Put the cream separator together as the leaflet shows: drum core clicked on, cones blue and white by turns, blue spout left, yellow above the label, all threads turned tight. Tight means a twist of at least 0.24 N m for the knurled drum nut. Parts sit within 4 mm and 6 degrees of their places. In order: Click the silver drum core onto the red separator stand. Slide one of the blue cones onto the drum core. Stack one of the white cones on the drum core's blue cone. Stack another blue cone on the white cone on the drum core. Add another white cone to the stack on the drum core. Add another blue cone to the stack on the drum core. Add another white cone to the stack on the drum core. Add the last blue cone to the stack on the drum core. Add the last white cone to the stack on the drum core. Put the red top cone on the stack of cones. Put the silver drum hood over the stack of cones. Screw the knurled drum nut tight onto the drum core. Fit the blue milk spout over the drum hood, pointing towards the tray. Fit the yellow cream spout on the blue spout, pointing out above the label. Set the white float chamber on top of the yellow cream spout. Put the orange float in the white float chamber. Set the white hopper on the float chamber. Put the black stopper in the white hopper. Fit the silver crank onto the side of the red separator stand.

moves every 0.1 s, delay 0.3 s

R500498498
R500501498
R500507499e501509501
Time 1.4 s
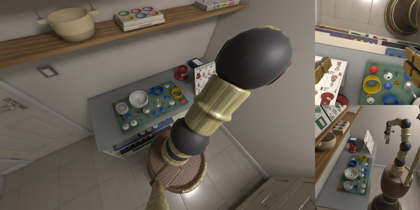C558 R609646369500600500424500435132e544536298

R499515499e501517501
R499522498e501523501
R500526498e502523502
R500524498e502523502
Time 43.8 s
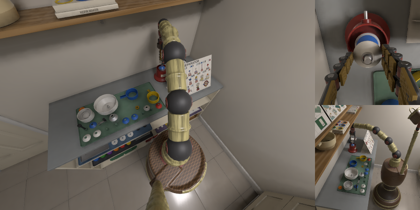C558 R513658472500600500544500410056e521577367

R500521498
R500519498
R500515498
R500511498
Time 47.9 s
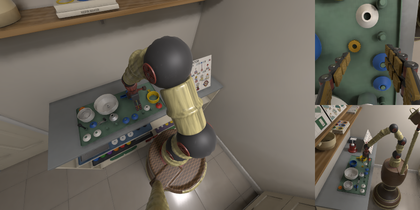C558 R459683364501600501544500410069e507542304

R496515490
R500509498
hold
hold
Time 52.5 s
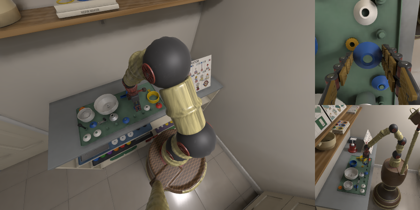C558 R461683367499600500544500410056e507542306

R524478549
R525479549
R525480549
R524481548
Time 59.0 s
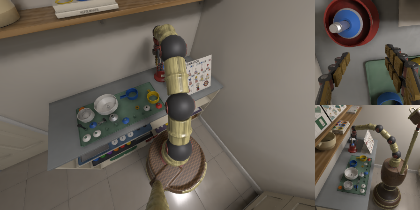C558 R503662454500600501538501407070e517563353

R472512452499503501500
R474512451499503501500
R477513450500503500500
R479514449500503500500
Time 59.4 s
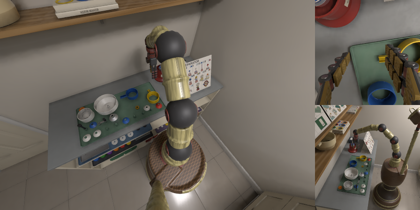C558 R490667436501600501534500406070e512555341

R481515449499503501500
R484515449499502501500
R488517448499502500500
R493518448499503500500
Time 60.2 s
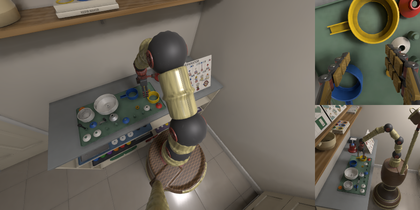C558 R474681395500600501525501403070e508547320

R508519477
R504515490500501500500
R501509497500501500500
hold
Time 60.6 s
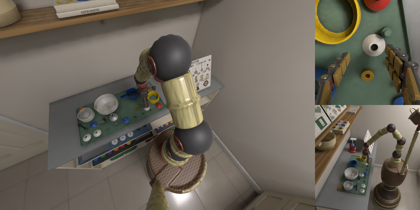C558 R476691376500600500521500402070e509545313

hold
R502498499
hold
hold
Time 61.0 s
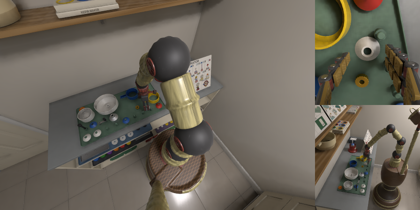C558 R477695373500600500519500402070e509546313

R501499501
hold
R501499501
R501499500
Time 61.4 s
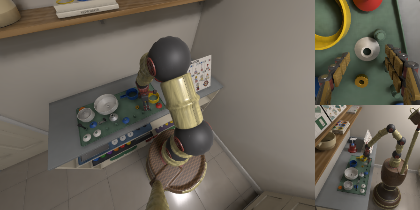C558 R477695374500600500519500402070e509546313

hold
hold
R501503499
R502509499
R502513499
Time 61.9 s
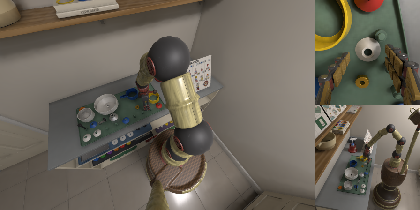C558 R477696374500600500519500402070e509547314

R501514499
R501512499
R501509499
hold
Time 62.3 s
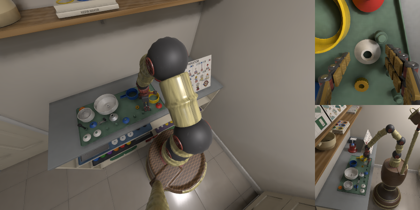C558 R477699374500600500519500402070e508548316

hold
R501500499500500500490
R501500499500500500481
hold
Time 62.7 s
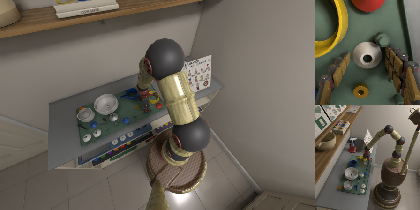C558 R478703374500600500519500402070e506550318

hold
hold
hold
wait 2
R501499500
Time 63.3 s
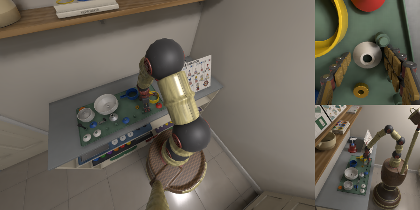C558 R477703374500600500519500402064e506550318

hold
R501499500500500500493
R501499499500500500504
hold
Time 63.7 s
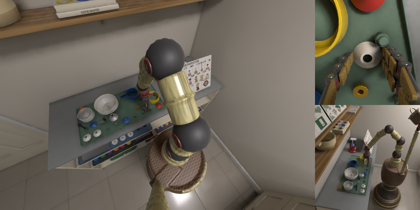C558 R478703374500600500519500402057e506550318

R501499499500500500513
hold
hold
hold
R500498500
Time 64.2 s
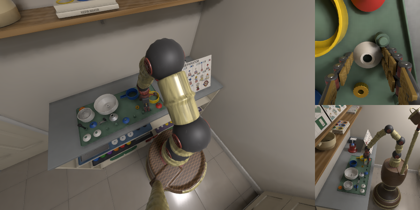C558 R478703374500600500519500402057e507550318

R500493500
R500487500
R500482500
R501482499
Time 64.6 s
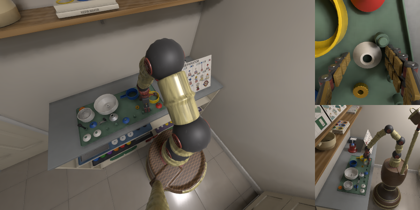C558 R478703374500600500519500402070e507550318

R501487499
hold
R500498500
hold
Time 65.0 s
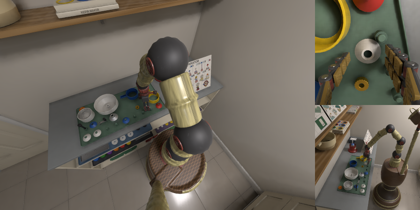C558 R477697374500600500519500402070e508547314

hold
hold
R501498499
hold
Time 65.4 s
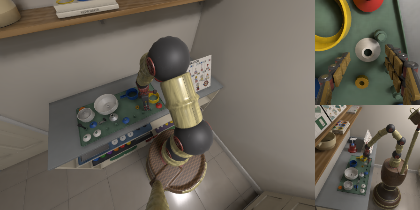C558 R477696374500600500519500402070e509547314

hold
R501504499
R501509499
R501514499
R501515499
R501513499
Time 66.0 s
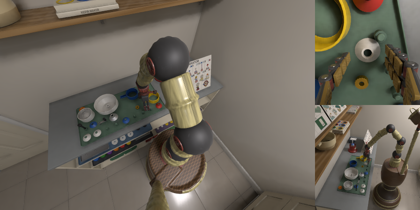C558 R477697374500600500519500402070e508547314

R501509499
R500504500
R501502499500501500490
R501502499500501500490
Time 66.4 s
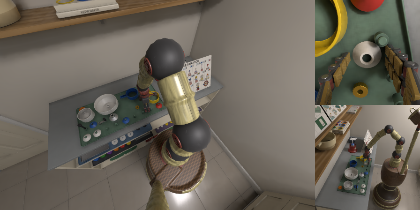C558 R478703373500600500519500402070e507550318

R501502499500500500490
hold
hold
hold
R501503499500500500490
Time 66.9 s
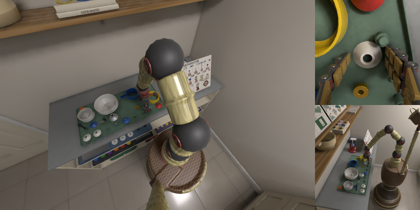C558 R477703374500600500519500402070e506550319

R501504499500500500490
hold
hold
hold
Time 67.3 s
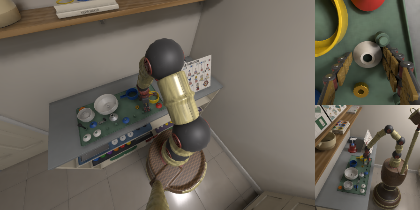C558 R477703374500600500519500402061e506550319

hold
R501504498
hold
R501504498500500500493
R501504498500500500504
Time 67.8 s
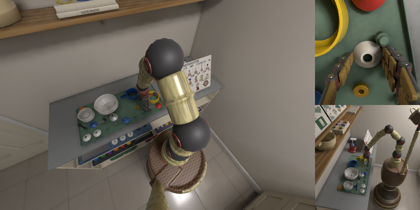C558 R477703374500600500519500402057e506550319

hold
hold
hold
hold
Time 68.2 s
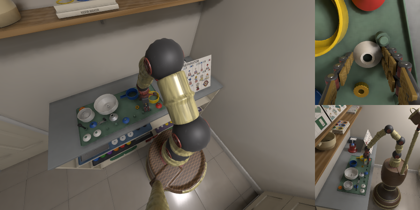C558 R477703374500600500519500402056e506550319

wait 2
R501495498
R502485499
R502472501
R503465504500499500500
R506463514500498500500
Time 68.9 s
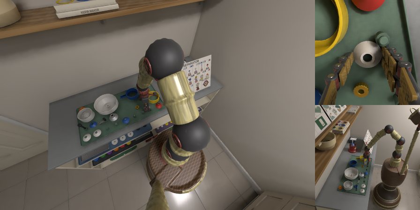C558 R477703374500600500519500402056e506550318

R510464526500497500500
R513465537499497500500
R516466543500497500500
R517468546500497499500
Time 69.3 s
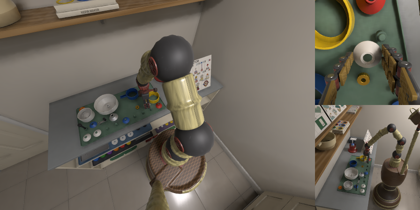C558 R478690376500600501521501402056e511545312

R518470546501497499500
R517472547501497499500
R518474548501497500500
R518475549500497500500
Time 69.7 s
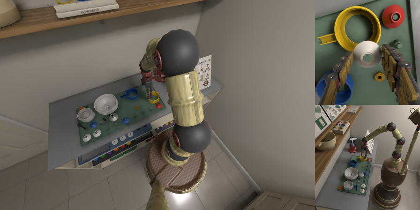C558 R484676393499600500525500403056e514543315

R518476550501497500500
R518477550501497499500
R518478549501497499500
R518479549501497500500
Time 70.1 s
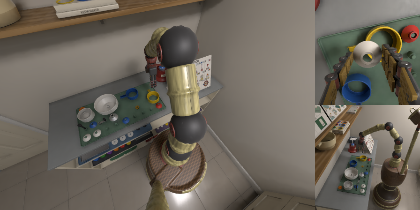C558 R492665413499600499530499404056e515546325

R518480550501497500500
R518481550501497500500
R518482551501497500500
R518484551502497500500
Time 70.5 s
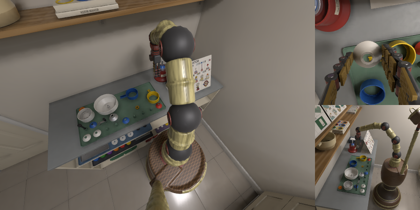C558 R500657434500600499534499406056e517551337

R518487550502496500500
R516492546501496500500
R513498538501496500500
R508507524
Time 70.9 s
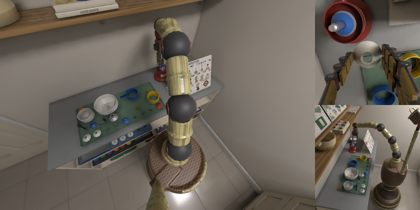C558 R508650455499600499538499408056e519561353

R503513509
R500515500501499499500
R500513498
R499509498
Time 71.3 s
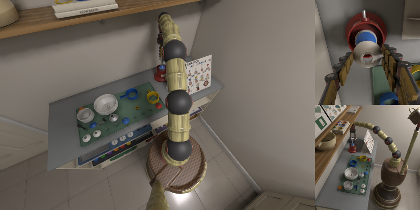C558 R513649471499600499543499410056e521576366

hold
hold
R500497498
hold
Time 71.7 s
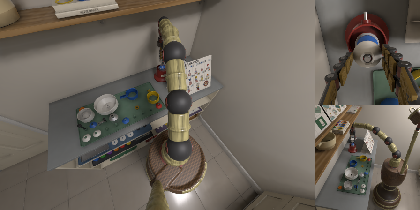C558 R514655472500600500544500410056e521577367

hold
hold
R499498498
hold
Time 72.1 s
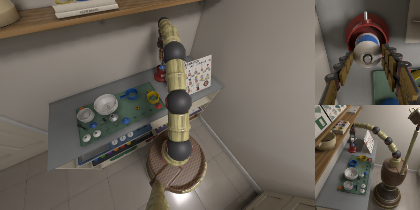C558 R514656472500600500544500410056e521577367

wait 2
R500500497
R500502497501500501500
R500503498
R500502498
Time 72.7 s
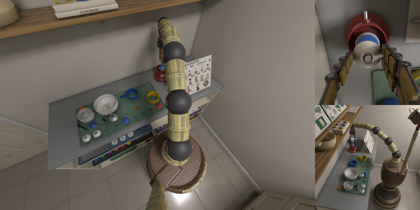C558 R513655472500600500544500410056e521577367

hold
hold
R500498498
hold
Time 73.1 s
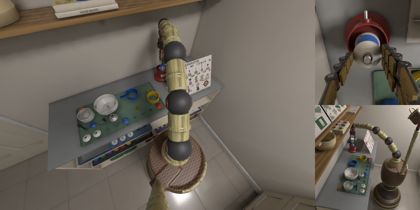C558 R513657472499600500544501410056e521577367

R500500498
R500506498500500499500
R500514498
R500520498
R500521498
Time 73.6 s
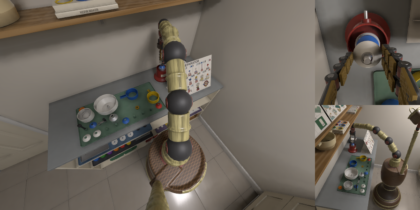C558 R513658472499600500544501410056e521576367

R500517498
R500511498500500500513
R500505498
hold
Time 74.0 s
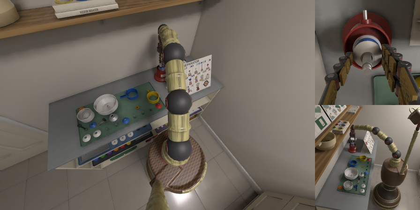C558 R513667472500600500544500410056e521579368

hold
hold
hold
hold
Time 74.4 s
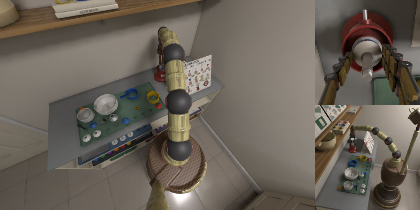C558 R513669472500600500544500410060e521580368

hold
R500489499
R500480499
R499477498501501500500
R498481494500504500500
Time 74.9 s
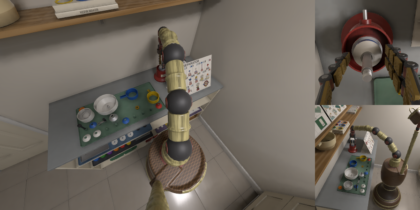C558 R513669472500600500544500410070e521580368

R492487485500508500500
R485492474500512500500
R478496461500514500500
R474498453500515500500
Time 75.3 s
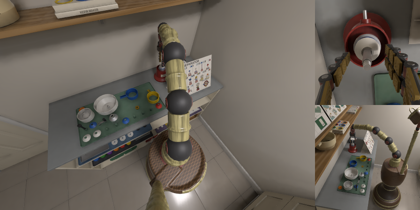C558 R513662471500600500542500409069e521577367

R472500450500514500500
R472502450500513500500
R472504451499512500500
R472504451499512500500
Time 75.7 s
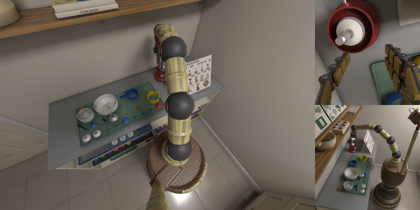C558 R505661457500600501523501403069e517565355

R472504452499512500500
R472504451499511501500
R472505451499511501500
R472506451499511501500
